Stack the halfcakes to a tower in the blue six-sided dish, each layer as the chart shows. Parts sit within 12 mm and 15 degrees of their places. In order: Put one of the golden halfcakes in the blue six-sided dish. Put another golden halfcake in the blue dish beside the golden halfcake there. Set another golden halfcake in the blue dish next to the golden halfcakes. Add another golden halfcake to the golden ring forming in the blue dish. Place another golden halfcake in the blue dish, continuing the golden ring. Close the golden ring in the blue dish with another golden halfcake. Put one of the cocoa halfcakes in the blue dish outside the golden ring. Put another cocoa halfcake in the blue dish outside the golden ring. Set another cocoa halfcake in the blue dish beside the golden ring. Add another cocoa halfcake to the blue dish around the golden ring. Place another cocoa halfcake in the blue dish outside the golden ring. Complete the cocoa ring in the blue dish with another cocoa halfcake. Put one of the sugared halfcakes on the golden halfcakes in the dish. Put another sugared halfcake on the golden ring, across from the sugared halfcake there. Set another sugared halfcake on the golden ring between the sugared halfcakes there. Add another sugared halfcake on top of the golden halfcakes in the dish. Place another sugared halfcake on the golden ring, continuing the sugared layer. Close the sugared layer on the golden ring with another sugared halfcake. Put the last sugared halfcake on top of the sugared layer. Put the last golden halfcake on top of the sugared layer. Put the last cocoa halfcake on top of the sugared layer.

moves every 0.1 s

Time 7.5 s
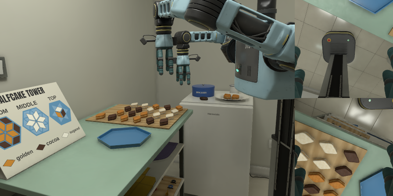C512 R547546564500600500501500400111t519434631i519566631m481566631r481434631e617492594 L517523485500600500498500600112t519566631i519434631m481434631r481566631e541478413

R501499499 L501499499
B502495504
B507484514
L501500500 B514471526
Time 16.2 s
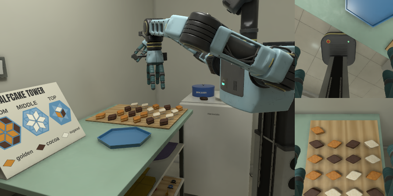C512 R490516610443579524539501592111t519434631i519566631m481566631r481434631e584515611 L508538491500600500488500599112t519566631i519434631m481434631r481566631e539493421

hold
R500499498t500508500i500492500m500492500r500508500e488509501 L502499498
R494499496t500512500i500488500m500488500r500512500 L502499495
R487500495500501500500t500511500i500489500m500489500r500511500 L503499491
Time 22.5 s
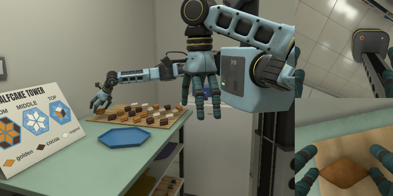C512 R426586598453581534559500581069t519457631i519542631m481545631r481455631e528536577 L531537392500600500488500599112t519566631i519434631m481434631r481566631e592514358

Rr500504500
Rm500496500
Rm500496500
R503495499m500495500r500505500
R503487497500501500500
R506479490
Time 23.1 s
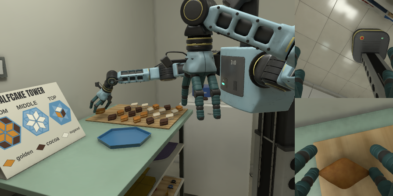C512 R426585598453581534559500581069t519457631i519542631m481544631r481456631e529535577 L531537393500600500488500599112t519566631i519434631m481434631r481566631e592514358

R510473479500503500500m500495500
R516472466500504500500m500494499r500506500
R521473454500505500500
R525477446500506500500
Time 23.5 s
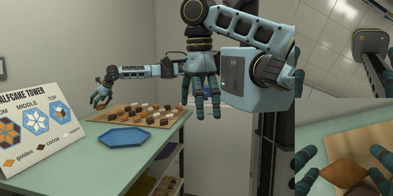C512 R429577588454581536562500579069t519457631i519543631m481544631r481456631e530533581 L531537393500600500488500599112t519566631i519434631m481434631r481566631e592514358

R527481441500506500500m500494500
R527485438500507500500r500507500
R527488437500507500500
R527491437500507499500
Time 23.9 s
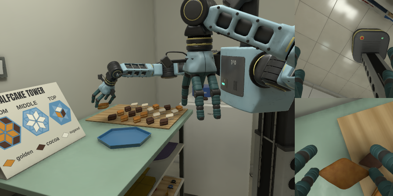C512 R437571569456581540567500574069t519457631i519543631m481544631r481456631e530533580 L531537392500600500488500599112t519566631i519434631m481434631r481566631e592514358

R528493436500506499500
R528495437500506499500m500493500r500507499
R528496436500506500500
R528498436499507500500r500507499e485497466
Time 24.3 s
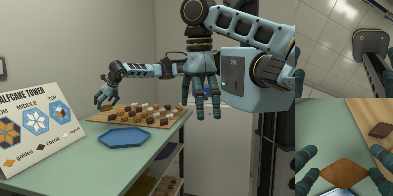C512 R445570548459581543572500569069t519457631i519543631m481544631r481456631e526534573 L531537392500600500488500599112t519566631i519434631m481434631r481566631e592514358

R528499436499507499500m500493501e485492463
R528501437499507499500r500508500e486487462
R528503437500506499500m500492501e488486460
R526505442500505500500e489486459
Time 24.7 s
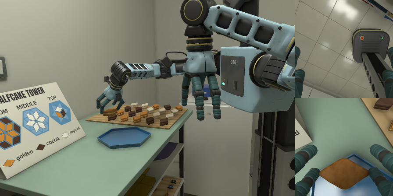C512 R453570527463581545577500563069t519457631i519543631m481544631r481457630e521531562 L531538392500600500488500599112t519566631i519434631m481434631r481566631e592514358

R523506449500504500500r500508501e492487462
R518506460500503500500e495491468
R514506472m500492500e497495476
R509505483
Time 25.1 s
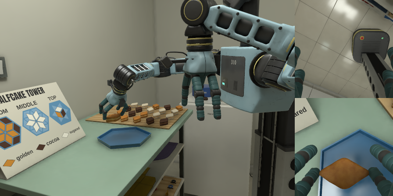C512 R459572511465581547580500560069t519457631i519543631m481544631r481457631e519527551 L531538392500600500488500599112t519566631i519434631m481434631r481566631e592514358

hold
R502501498m500491499
hold
hold
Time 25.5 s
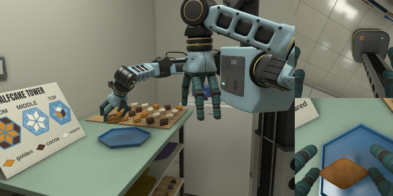C512 R460573509465581547580500560069t519457631i519543631m481543631r481456631e519527549 L531537392500600500488500599112t519566631i519434631m481434631r481566631e592514358

hold
hold
Rr500509500
R501500502
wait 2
R500511503
R499523503m500491500
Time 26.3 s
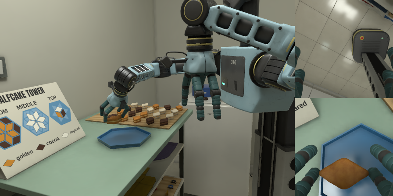C512 R460574509465581547580500560069t519457631i519543631m481543631r481456631e519528549 L531537392500600500488500599112t519566631i519434631m481434631r481566631e592514358

R499534504
R499537503
R500534503r500510500
R501529502
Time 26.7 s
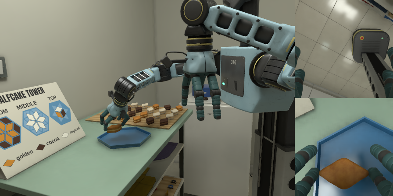C512 R459585510465581547580500560069t519457631i519543631m481543631r481456631e519532549 L531538392500600500488500599112t519566631i519434631m481434631r481566631e592514358

R501525502
R501521501
R501516501
R501512501t500494500i500506500m500497501r500504500
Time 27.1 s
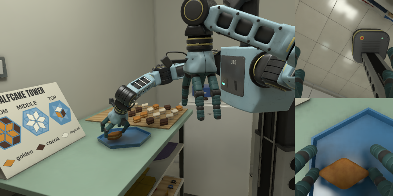C512 R459593510465581547580500560069t519457631i519543631m481543631r481457631e520536548 L531537392500600500488500599112t519566631i519434631m481434631r481566631e592514358

Rm500499501r500503500
Rm500499501r500502500
Ri500503500m500499501r500501500
Rm500499501r500499500
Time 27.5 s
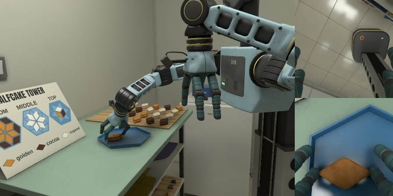C512 R459594510465581547580500560080t519451631i519548631m481546632r481456631e520536548 L531537392500600500488500599112t519566631i519434631m481434631r481566631e592514358

Rm500500501r500499500
Rr500498500
Rm500501499r500498500
Rm500501499r500497500
Rm500502499r500497500
Rm500502499
R501495501
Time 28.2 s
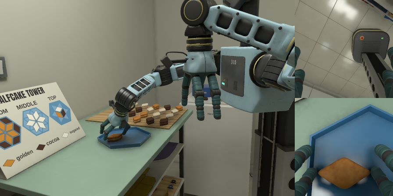C512 R459594510465581547580500560081t519451631i519549631m481548631r481452631e520536548 L531537392500600500488500599112t519566631i519434631m481434631r481566631e592514358

R501486502
R504479509500499500500m500501500
R508476523499496500500
R514480541499493500500
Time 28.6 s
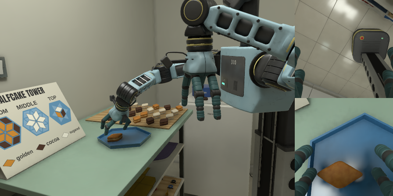C512 R460588514464581546578500562081t519451631i519549631m481549631r481452631e520534552 L531538392500600500488500599112t519566631i519434631m481434631r481566631e592514358

R520485557499491499500
R523489567499489498500
R525492571499489498500
R526495572499488498500
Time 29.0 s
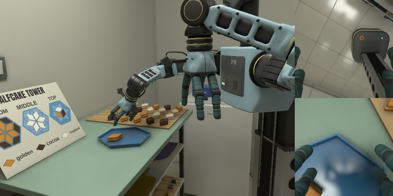C512 R468585534459582540570500571081t519451631i519549631m481549631r481452631e527531575 L531537392500600500488500599112t519566631i519434631m481434631r481566631e592514358

R526496572499488498500
R526497572499488498500
R526498572499489498500
R526498572499489498500
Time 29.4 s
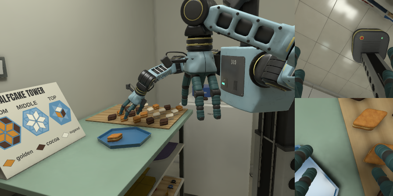C512 R476584557455583533560501580081t519451631i519549631m481549631r481452631e544528597 L531537392500600500488500599112t519566631i519434631m481434631r481566631e592514358

R526499572499489498500
R526499571499488498500
R526499571499488498500
R525500571499489498500
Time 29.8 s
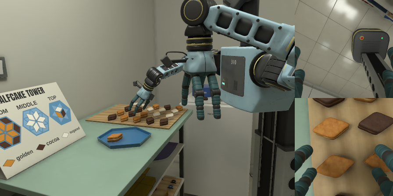C512 R485584579453585525548501588081t519451631i519549631m481549631r481451631e569524609 L531537393500600500488500599112t519566631i519434631m481434631r481566631e592514358

R526500571500489498500
R526501571500489498500e561490506
R526501570500489498500e555492501
R525502570499489498500e547494498
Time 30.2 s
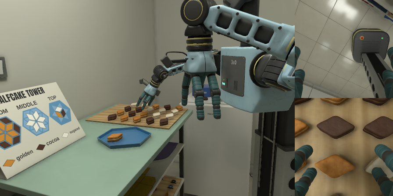C512 R494585602453586519537500593081t519451631i519549631m481549631r481451631e590520612 L531537393500600500488500599112t519566631i519434631m481434631r481566631e592514358

R525502570499489498500e539494496
R525503570500489499500e532496496 Le501498500
R525504571500490499500e524498496
R524505566500491499500e517501497
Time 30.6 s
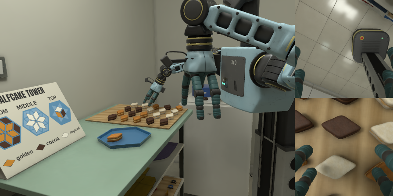C512 R503586625452587512525501597081t519451631i519549631m481549631r481451631e602519610 L531537393500600500488500599112t519566631i519434631m481434631r481566631e592514358

R522507558500492499500
R518506546
R513506533501496500500
R508504520
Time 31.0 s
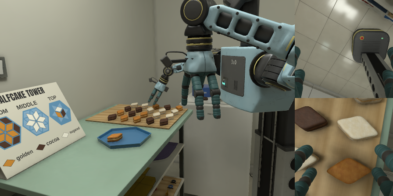C512 R508588639452587508519501598081t519451631i519549631m481549631r481451631e604520609 L531537393500600500488500599112t519566631i519434631m481434631r481566631e592514358

R505502510
hold
hold
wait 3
R501499499
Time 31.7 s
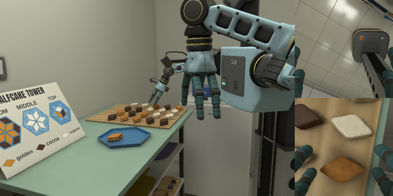C512 R509589641452587509519500598081t519451631i519549631m481549631r481451631e604520609 L531537393500600500488500599112t519566631i519434631m481434631r481566631e592514358

R500499498
hold
R501499498
hold
hold
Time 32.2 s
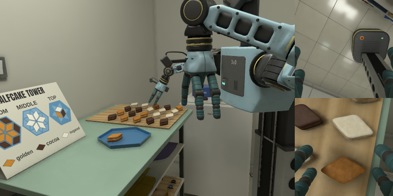C512 R509589641452587509519500598081t519451631i519549631m481549631r481451631e604520609 L531537393500600500488500599112t519566631i519434631m481434631r481566631e592514358

hold
R500506499
R500513499
R500516499
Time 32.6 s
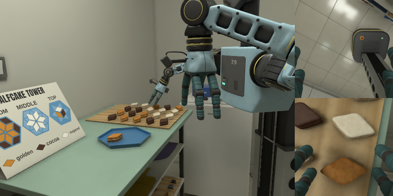C512 R509591640452587509519500598081t519451631i519549631m481549631r481451631e604520610 L531537393500600500488500599112t519566631i519434631m481434631r481566631e592514358

R501514499t500505500i500495500m500495500r500504500
R501509500
Rt500505500i500495500m500495500r500504500
R501502500t500502500i500496500m500496500r500504500
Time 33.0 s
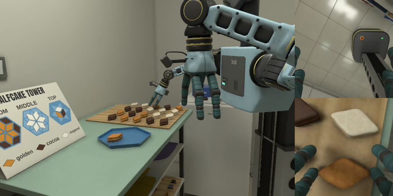C512 R509594640452587509519500598072t519456631i519544631m481545631r481454631e603520610 L531537393500600500488500599112t519566631i519434631m481434631r481566631e592514358

R501499500t500503500i500494500m500493500r500507500
R501491500t500503500i500494500
R501483500t500500499i500501500m500498500r500502500
R501478499t500499500r500502500
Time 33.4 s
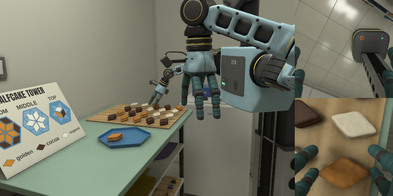C512 R509592641452587509519500598066t519458631i519541631m481545631r481455631e603520610 L531537393500600500488500599112t519566631i519434631m481434631r481566631e592514358

R502478499r500503500e505499499
R502484499m500497500e505502499
Rr500504500
hold
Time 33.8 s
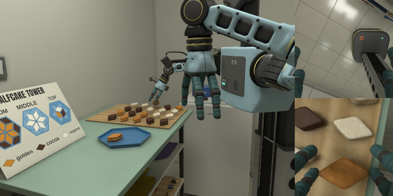C512 R509587640452587509519500598069t519457631i519543631m481545631r481455631e605520609 L531537393500600500488500599112t519566631i519434631m481434631r481566631e592514358

Rm500496500r500504500
Rr500505500
Rm500496501
R500497496500499500500m500495501
R497493490500497500500r500505500
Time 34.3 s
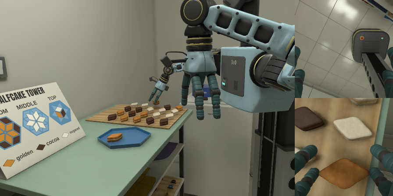C512 R509587640452587509518500598069t519457631i519543631m481545631r481456631e605520609 L531537393500600500488500599112t519566631i519434631m481434631r481566631e592514358

R493491480500494500500
R489490469500490500500
R484490457500487500500m500494500r500506500
R481491447500484500500
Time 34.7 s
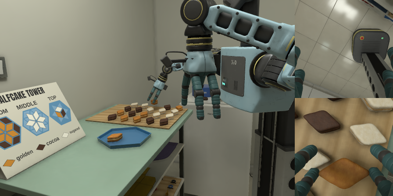C512 R505584632452587505509500600069t519457631i519543631m481544631r481456631e604520610 L531537393500600500488500599112t519566631i519434631m481434631r481566631e592514358

R478492441500482500500
R478494438500480500500e482503503
R477495437500480500500m500493499e478506504
R477496437500480500500r500507500
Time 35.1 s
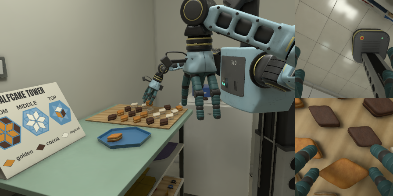C512 R497582613452588495489500599069t519457631i519543631m481544631r481456631e598520611 L531537393500600500488500599112t519566631i519434631m481434631r481566631e592514358

R477496437499480501500r500507501
R478498437499480500500
R478498437499480500500
R478498437500480500500r500508500
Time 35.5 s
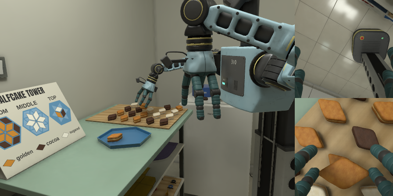C512 R488581592455588484467500594069t519457631i519543631m481544631r481456631e588521612 L531537393500600500488500599112t519566631i519434631m481434631r481566631e592514358

R477498437500480501500m500493500
R477498437499480501500
R477499437499480500500
R478500437499480500500
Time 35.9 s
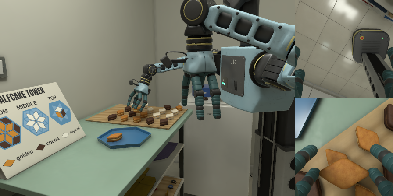C512 R480581572459588474446500584069t519457631i519543631m481544631r481456631e574523611 L531537393500600500488500599112t519566631i519434631m481434631r481566631e592514358

R478500437500480500500m500493501
R478501437500480501500r500508500
R478501437500480501500m500492501
R478501436499480501500e450505472
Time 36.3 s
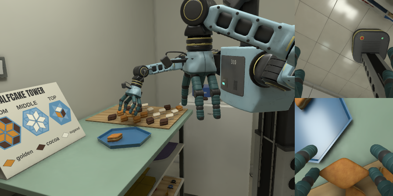C512 R472582551466588466429500570069t519457631i519543631m481544631r481456631e558525605 L531537393500600500488500599112t519566631i519434631m481434631r481566631e592514358

R478502436499480501500m500492500r500508499e451504468
R477503437500481501500
R479504440500482501500
R481504446500484500500r500508500
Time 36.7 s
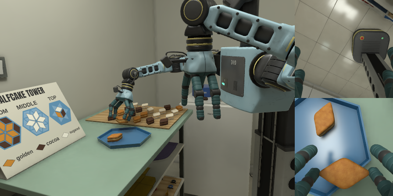C512 R463583531475588459415500553069t519457631i519543631m481544631r481457631e542527595 L531537392500600500488500599112t519566631i519434631m481434631r481566631e592514358

R485505456500487500500
R488507466499490501500m500491499
R493511478499494501500r500509500
R497517489
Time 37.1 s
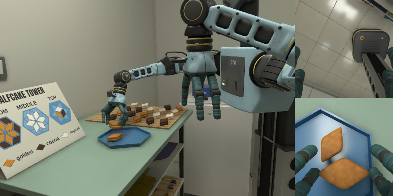C512 R458585518480587456409500541069t519457631i519543631m481543631r481456631e533529585 L531537392500600500488500599112t519566631i519434631m481434631r481566631e592514358

R500521497
R501523501
R501520501
R501516501
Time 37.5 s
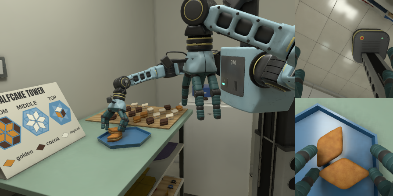C512 R458592517481587455408500540069t519457631i519543631m481543631r481456631e532532583 L531537392500600500488500599112t519566631i519434631m481434631r481566631e592514358

R501510501t500494500i500506500m500498501r500503501
Rm500499501r500501501
Rm500500501r500501501
Rm500500501r500500501
